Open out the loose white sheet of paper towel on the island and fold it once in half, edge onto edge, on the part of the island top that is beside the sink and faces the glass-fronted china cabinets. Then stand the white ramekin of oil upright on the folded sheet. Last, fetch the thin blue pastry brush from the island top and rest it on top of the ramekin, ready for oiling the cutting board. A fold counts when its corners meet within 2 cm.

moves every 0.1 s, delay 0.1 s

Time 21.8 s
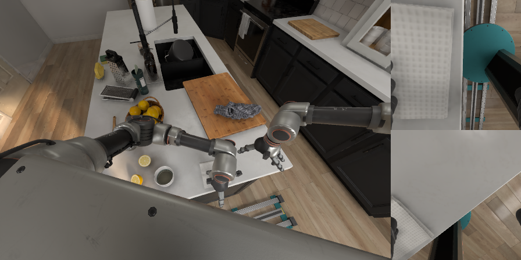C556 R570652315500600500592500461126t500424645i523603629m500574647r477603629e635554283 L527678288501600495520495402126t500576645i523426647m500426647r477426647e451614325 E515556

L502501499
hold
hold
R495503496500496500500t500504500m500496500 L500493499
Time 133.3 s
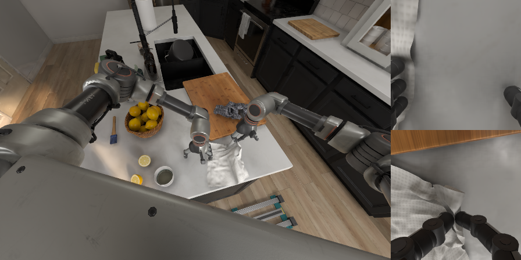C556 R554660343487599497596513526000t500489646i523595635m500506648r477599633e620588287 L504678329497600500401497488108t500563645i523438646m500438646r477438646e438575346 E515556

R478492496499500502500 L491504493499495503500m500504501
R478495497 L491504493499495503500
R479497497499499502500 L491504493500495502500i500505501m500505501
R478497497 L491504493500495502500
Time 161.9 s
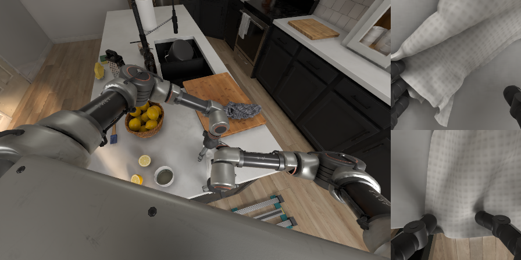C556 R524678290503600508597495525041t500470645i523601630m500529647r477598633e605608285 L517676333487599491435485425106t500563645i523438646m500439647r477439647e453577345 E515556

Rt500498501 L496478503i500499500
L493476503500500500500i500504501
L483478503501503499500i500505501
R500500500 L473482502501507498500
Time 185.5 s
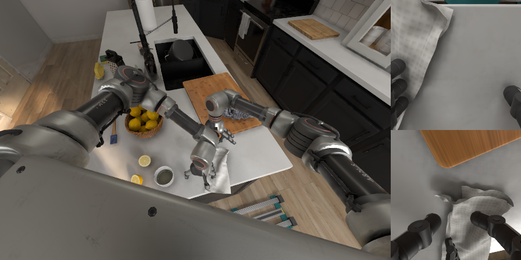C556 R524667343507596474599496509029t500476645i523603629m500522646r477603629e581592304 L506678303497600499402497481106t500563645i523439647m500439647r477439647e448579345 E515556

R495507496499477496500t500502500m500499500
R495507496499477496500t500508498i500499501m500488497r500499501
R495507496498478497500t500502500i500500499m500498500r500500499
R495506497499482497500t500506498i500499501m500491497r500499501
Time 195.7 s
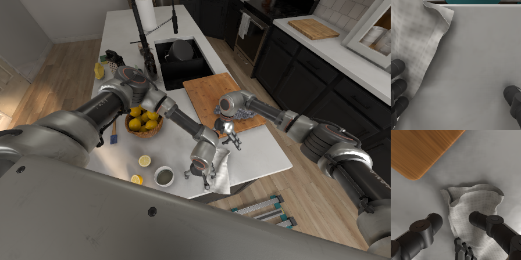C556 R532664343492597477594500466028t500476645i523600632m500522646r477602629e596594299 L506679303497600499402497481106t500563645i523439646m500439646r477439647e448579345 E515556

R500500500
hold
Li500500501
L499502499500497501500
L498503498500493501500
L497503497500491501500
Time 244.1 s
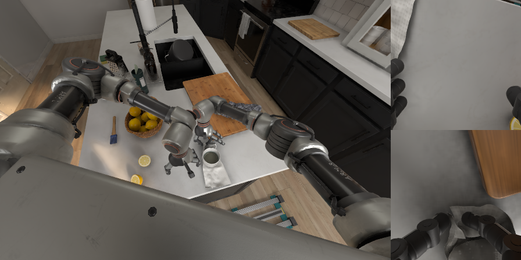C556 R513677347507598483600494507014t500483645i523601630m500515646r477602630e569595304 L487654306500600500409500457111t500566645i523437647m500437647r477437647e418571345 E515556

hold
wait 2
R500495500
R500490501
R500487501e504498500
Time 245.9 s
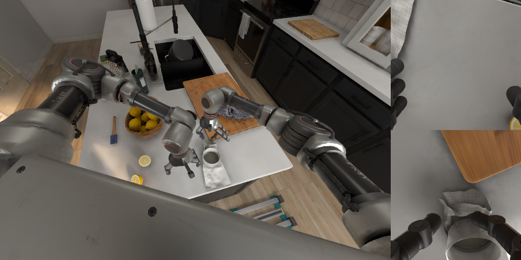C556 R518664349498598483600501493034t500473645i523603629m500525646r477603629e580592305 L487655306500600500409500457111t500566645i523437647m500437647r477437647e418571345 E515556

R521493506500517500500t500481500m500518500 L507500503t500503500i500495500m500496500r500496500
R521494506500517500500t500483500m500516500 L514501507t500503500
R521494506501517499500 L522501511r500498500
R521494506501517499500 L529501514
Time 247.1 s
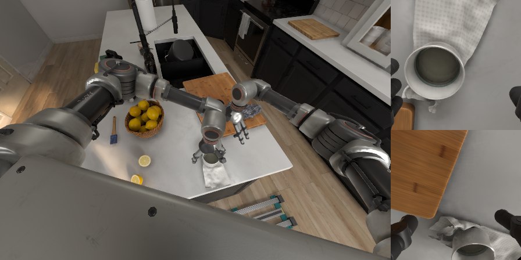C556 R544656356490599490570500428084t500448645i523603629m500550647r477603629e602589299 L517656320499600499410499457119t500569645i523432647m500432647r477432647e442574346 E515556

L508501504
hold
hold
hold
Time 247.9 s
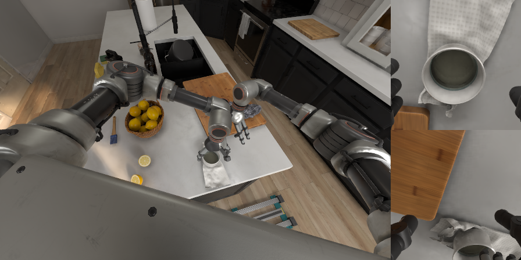C556 R544656356490599490569500427084t500448645i523603629m500550647r477603629e603589298 L521659323500600500407499464119t500569645i523432647m500432647r477432647e446575346 E515556

L500523503500507499500
L500523501
L500520500
L500516500
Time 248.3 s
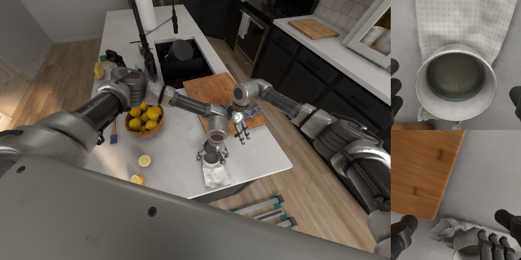C556 R544656356490599490569500427084t500448645i523603629m500550647r477603629e603589298 L521669324500600500403500474119t500569645i523432647m500432647r477432647e447580344 E515556

L500509500
hold
hold
hold
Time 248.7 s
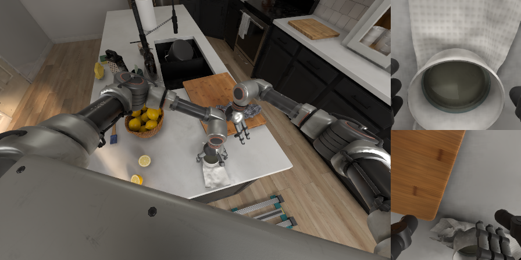C556 R544656356490599490569500427084t500448645i523603629m500550647r477603629e603589298 L521674324500600500403500474119t500569645i523432647m500433647r477432647e447583344 E515556

Lt500493501i500505500m500505500r500505500
Lt500487501i500510500m500511500r500511500
Lt500488500i500511500m500511500r500511500
Li500510500m500511500r500511500
Lt500495500i500511500m500511500r500511500
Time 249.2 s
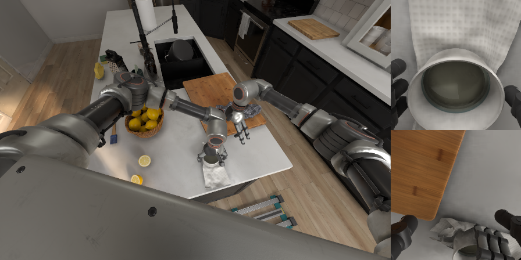C556 R544656356490599490569500427084t500448645i523603629m500550647r477603629e603589298 L521674324500600500403500474097t500558645i523442647m500443647r477443647e447583344 E515556

Lt500496500i500511500m500511500r500511500
Lt500494500i500511500m500510500r500510500
Lt500492500i500504500m500498500r500504500
Lt500504500i500504500r500504500
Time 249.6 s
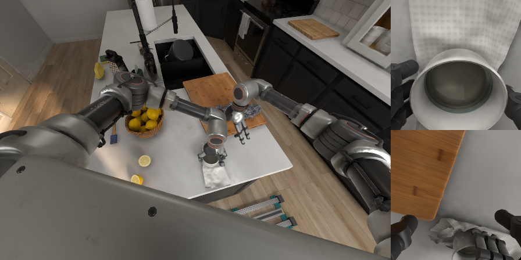C556 R544656356490599490569500427084t500448645i523603629m500550647r477603629e603589298 L521674324500600500403500474084t500555645i523454647m500452647r477454647e447583344 E515556

Lt500497500i500501500m500505500r500502500
Lt500490500i500505499m500509499r500506499
Lt500482499i500507499m500511499r500508499
Lt500484500m500510500
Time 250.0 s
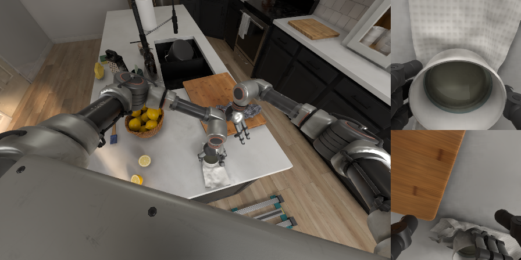C556 R544656356490599490569500427084t500448645i523603629m500550647r477603629e603589298 L521674324500600500403500474083t500553645i523457647m500452646r477457647e447583344 E515556

Lt500482499i500510499m500515499r500512499
L500500500
hold
hold
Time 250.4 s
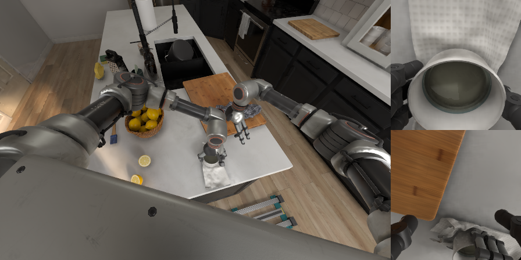C556 R544656356490599490569500427084t500448645i523603629m500550647r477603629e603589298 L521674324500600500403500474082t500551645i523458646m500452646r477457646e447583344 E515556

hold
L500493500
L500487500
L501484499500500501500
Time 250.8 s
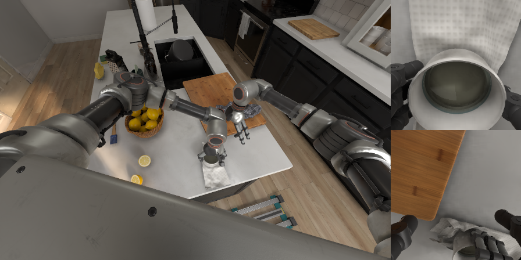C556 R544656356490599490569500427084t500448645i523603629m500550647r477603629e603589298 L521673324500600500403500474082t500552645i523458646m500452646r477457646e447582344 E515556

L501483497
L503486491500498500500
L504492485500496500500
L505498481500495500500
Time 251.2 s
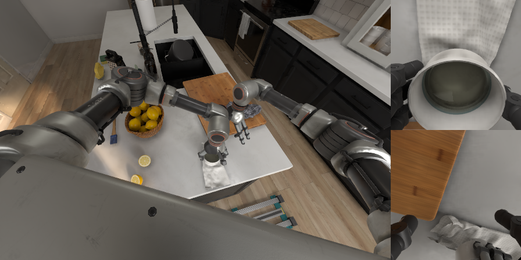C556 R544656356490599490569500427084t500448645i523603629m500550647r477603629e603589298 L522666321500600500404500472082t500552645i523458646m500452646r477457646e448579345 E515556

L505501480500495500500
L505502481500495500500
L504502484500496500500
L502501491
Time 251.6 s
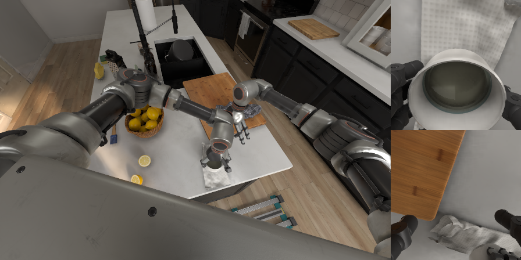C556 R544656356490599490569500427084t500448645i523603629m500550647r477603629e603589298 L524666314500600500406500465082t500552645i523458646m500452646r477457646e451581344 E515556

hold
L500499500
hold
R499500500t500503500m500497500
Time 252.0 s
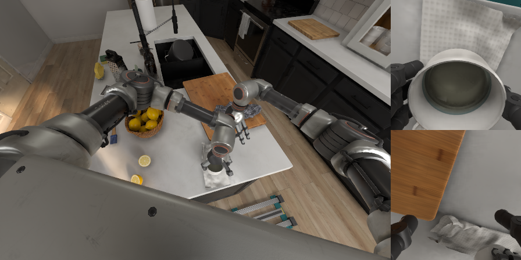C556 R544656356490599490569500427084t500448645i523603629m500550647r477603629e603589298 L524667312500600500407500464082t500552645i523458646m500452646r477457646e453581343 E515556

R496501500500495500500t500508500m500492500
R491503499500488500500t500512500m500488500
R485505499500482500500m500488500
R481507499499479500500m500488500
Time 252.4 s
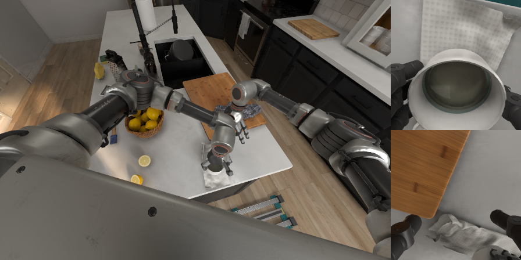C556 R542657356491599489575500433071t500454645i523603629m500543647r477603629e601589299 L524667312500600500407500464082t500552645i523458646m500452646r477457646e452581343 E515556

R479507499499477500500t500504500m500488500
R480507498499476500500t500508500m500488500
R480507498499477500500t500511500m500495500
R481506498499478501500t500512500m500496500
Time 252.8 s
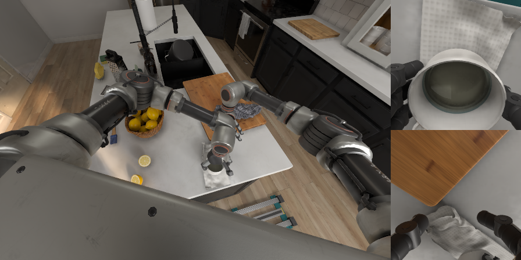C556 R534660355495599485593499463050t500462645i523603629m500529647r477603629e592589303 L524667312500600500407500464082t500552645i523458646m500452646r477457646e453581343 E515556

R484505499500482501500t500508498i500498502m500487497r500498502
R488504499500487500500t500503499i500500501m500498500r500499500
R494502499500493500500t500505499m500495499
Rt500501500m500505501r500501499
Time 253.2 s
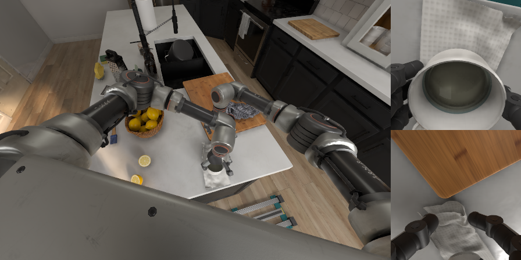C556 R527662355499599483600499491031t500472644i523603629m500521646r477601631e583589305 L524667312500600500407500464082t500552645i523458646m500452646r477457646e453581343 E515556

Rr500502498
R501500500500500500500i500502498
R500500500r500504496
Rr500503497 L500500500
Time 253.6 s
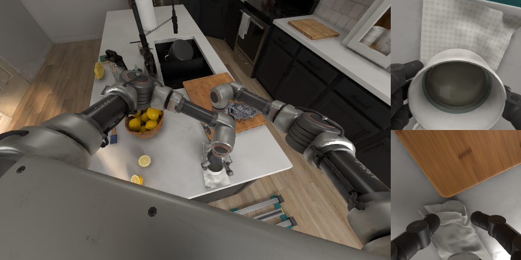C556 R527662355499599483600500491033t500473644i523601631m500524646r477599632e583589305 L524667312500600500407500464082t500552645i523458646m500452646r477457646e452581343 E515556

Rr500503498 L500504500
L500508500
Rr500504497 L500510500500499500500
L500510500
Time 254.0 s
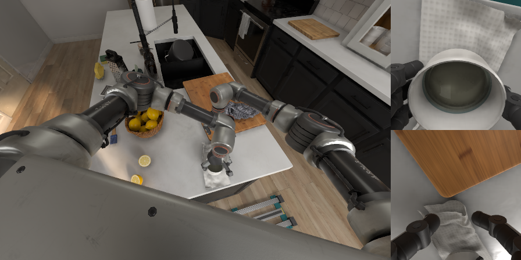C556 R527662355499599483600499491034t500473644i523601631m500525646r477601631e583589305 L525669312500600500407500464082t500552645i523458646m500452646r477457646e453583343 E515556

Rr500501499 L499508500
L499505500
L500504500
Rr500502498 L500504500
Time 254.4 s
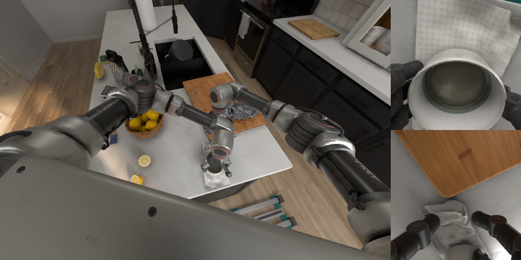C556 R527662355499599483600500491034t500473644i523601631m500525646r477601631e583589305 L524672312500600500407500463082t500552645i523458646m500452646r477457646e453584342 E515556

L500503500
hold
hold
hold
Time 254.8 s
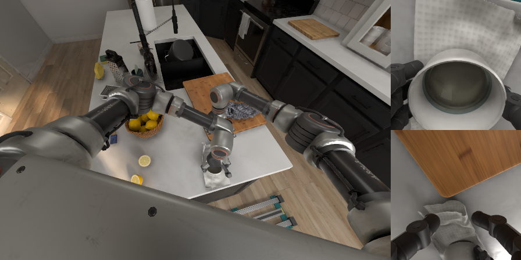C556 R527662355499599483600500491034t500473644i523601631m500525646r477601631e583589305 L524674312500600500407500463082t500552645i523458646m500452646r477457646e453585342 E515556

Lt500488500i500507500m500510500r500508500
Lt500496500i500502500m500503500r500502500
Lt500501500i500499500m500499500r500499500
Lt500501500i500499500m500499500r500499500
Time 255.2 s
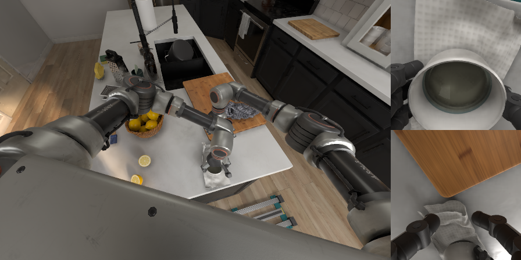C556 R527662355499599483600500491034t500473644i523601631m500525646r477601631e583589305 L524674312500600500407500463083t500552644i523457646m500452646r477457647e453585342 E515556

Lt500501500i500498500m500498500r500498500
Lt500502500i500497500m500498500r500498500
Lt500505500i500491500m500494500r500491500
Lt500512500i500486500m500489500r500486500
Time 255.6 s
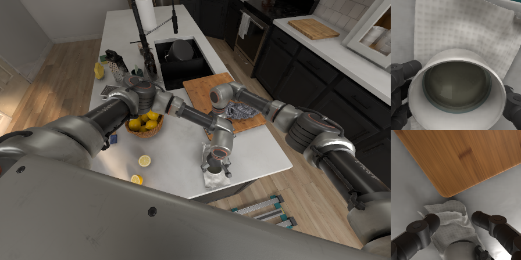C556 R527662355499599483600500491034t500473644i523601631m500525646r477601631e583589305 L524674312500600500407500463088t500555644i523454647m500449646r477454647e453585342 E515556

Li500486500r500486500
Lt500505500
hold
Lt500499500r500499500
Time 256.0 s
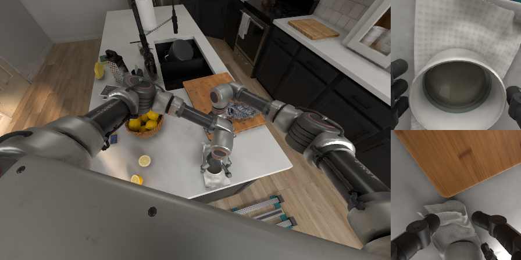C556 R527662355499599483600500491034t500473644i523601631m500525646r477601631e583589305 L524674312500600500407500463107t500564645i523440647m500439646r477439647e453585342 E515556

hold
hold
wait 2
L500492500
L500482499
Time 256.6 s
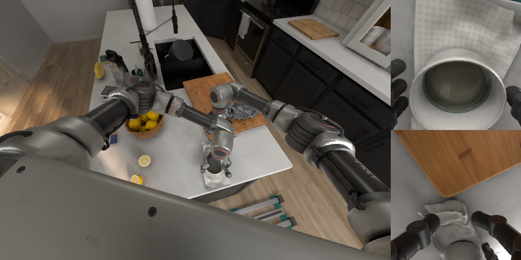C556 R527662355499599483600500491034t500473644i523601631m500525646r477601631e583589305 L524674312500600500407500463107t500563645i523439647m500439646r477439647e453585342 E515556

L500473500
L499468500
L495467500499498500500
L487469500499494500500
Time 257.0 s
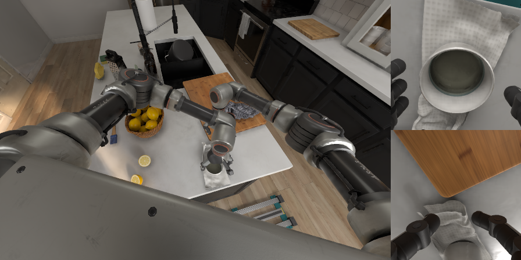C556 R527662355499599483600500491034t500473644i523601631m500525646r477601631e583589305 L524661312500600500407500463107t500563645i523439647m500439646r477439647e451577345 E515556

L472476500500485501500
L458482500500477501500
L450486499499473500500
R498500500t500502500i500502498m500498500r500502498 L448488500500472500500
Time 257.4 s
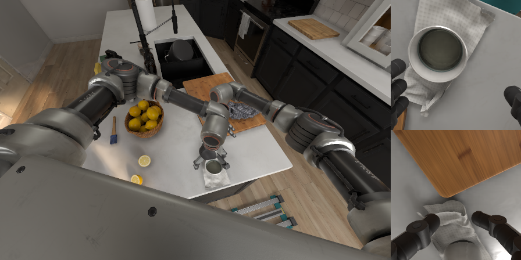C556 R526662355499599483600500491034t500473644i523601631m500525646r477601631e583589305 L513652312500600500417500445107t500563645i523439647m500439646r477439647e440573347 E515556

R493503497500497500500t500507500m500495500 L449488500500472501500
R488505494500495500500 L450487499499472501500
R484507491501493500500t500504500i500502498m500495500 L452488499499474501500
R481508490501492500500t500504500m500495500 L456489500500476501500
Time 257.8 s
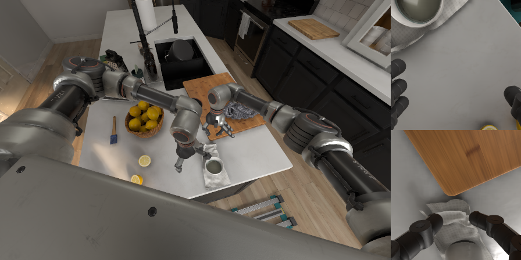C556 R523664353500599483600500496024t500479644i523601631m500521646r477600631e580590305 L488645312500600499451500413107t500563645i523439647m500439646r477439647e410569343 E515556

R479508490500492500500t500500501m500499500 L466492500500482501500
R480508490500492500500t500508498i500501499m500488496r500501499 L478495500500488501500
R484507491500493501500t500501500i500502498m500498500r500502498 L490498500500494501500
R487506493500494501500t500506498i500502498m500492497r500502498
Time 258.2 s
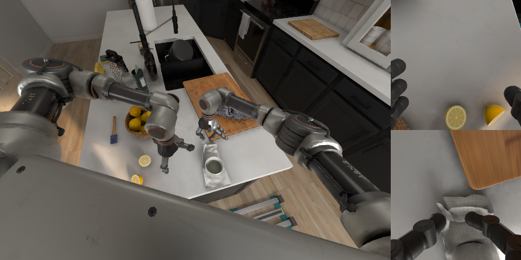C556 R516667349502599484600499507017t500481645i523600632m500516646r477600632e576591306 L476642312500600500473500404107t500563645i523439647m500439646r477439647e399568339 E515556

R493504497t500513495i500499500m500482492r500499500
Rt500499501i500504496m500503502r500504496
Ri500504496m500509504r500504496
Ri500507494r500507494
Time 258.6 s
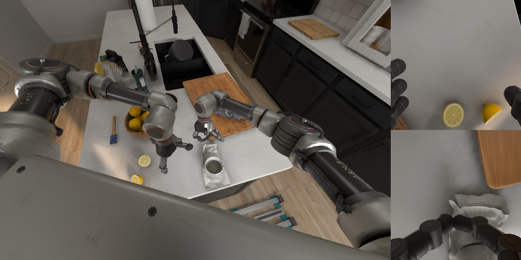C556 R512669347502599484599500512000t500489642i523597634m500505642r477597634e573592305 L475642312499600500474500403107t500563645i523439647m500439646r477439647e398567338 E515556

R501499500r500504496 L500500499500501500500
R506495501i500504496r500504496 L504504493500506500500
R513489503 L508509486500512499500
R519485505500499500500r500501499 L512514478500519499500
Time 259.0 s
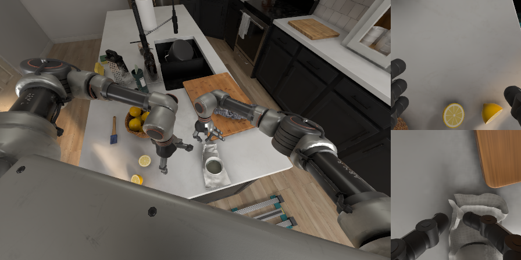C556 R513668348502599484599500512014t500483645i523602629m500515646r477601630e575592305 L476643311500600500471500404107t500563645i523439647m500439646r477439647e400568339 E515556

R522483506 L515517472500524500500
R523483507501500500500 L517519469500527500500
R525485507502499500500 L517519470500527500500
R530488508504497501500 L515521471500524500500
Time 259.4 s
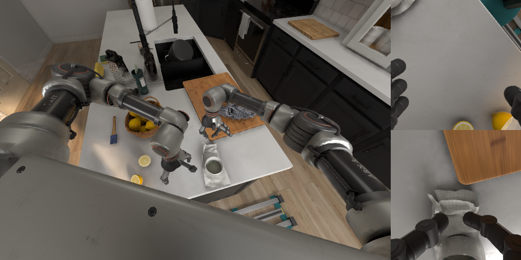C556 R523660350502599486599500513015t500483645i523603629m500515646r477602629e585587306 L482651298500600500436500423107t500563645i523439647m500439646r477439647e417576343 E515556

R533490509506496501500 L513522474500521499500
R535492508507495501500 L512524477500519499500
R534494508507495501500e532497489 L512525480500517500500
R527495507506496501500 L509521483500514500500
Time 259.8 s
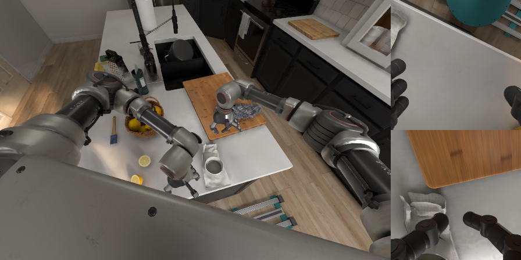C556 R535656354501600494598500519015t500483645i523603629m500515646r477602629e596584303 L487660288501600500417501444107t500563645i523439647m500439646r477439647e428583343 E515556

R519497505504497501500 L507515488499510500500
R509498503 L503508494
L500503498500501500500
hold
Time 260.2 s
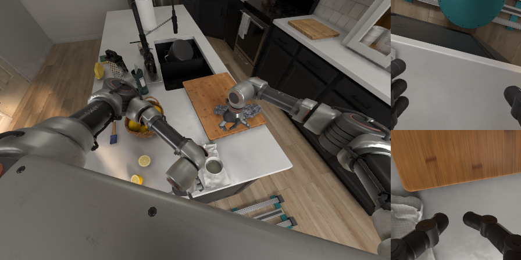C556 R544655356500600500597500523015t500483645i523603629m500515646r477602629e604584300 L490667282500600500410500457107t500563645i523439647m500439646r477439647e435588342 E515556

R500500500
hold
R501500500501500500500
R496501499500500499500 L498497504500497500500
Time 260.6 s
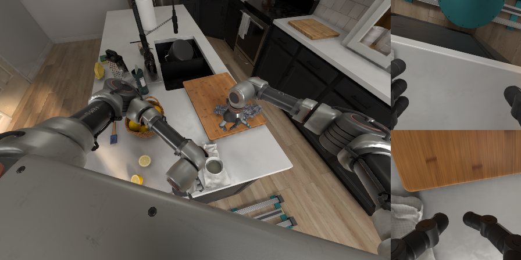C556 R544654356500600500597500523015t500483645i523603629m500515646r477602629e604584300 L491667282500600500410500457107t500563645i523439647m500439646r477439647e436588342 E515556

R489502497499501496500 L494492509500492500500
R479504495499502493500 L489486516500485500500
R469506492498503491500 L483479524500478500500
R463507490498504489500 L479477527500473500500
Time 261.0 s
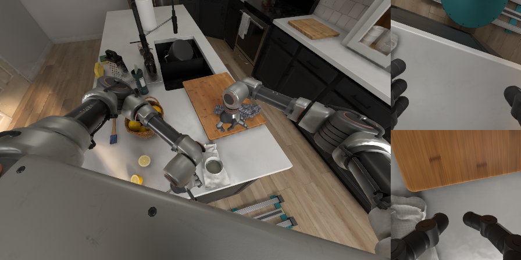C556 R538656354507600499597493521015t500483645i523603629m500515646r477602629e595584304 L487662287500600500418500443107t500563645i523439647m500439646r477439647e425583343 E515556

R461507489498505488500 L477479527500471500500
R464509489498504489500 L478483526500470500500
R469513491498503492500 L479487523500470500500
R474516493499502495500 L480490521500471500500
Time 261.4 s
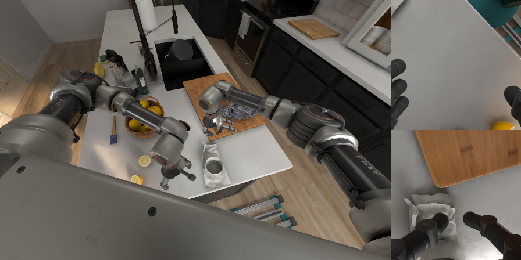C556 R524659350521598495597480516015t500483645i523603629m500515646r477602629e580584308 L479654298501600500446500416107t500563645i523439647m500439646r477439647e410578341 E515556

R479518494 L480491520500471501500
R483517495 L479492520500470501500
R487515496 L478492521500470500500
R492509498 L478492521501471500500
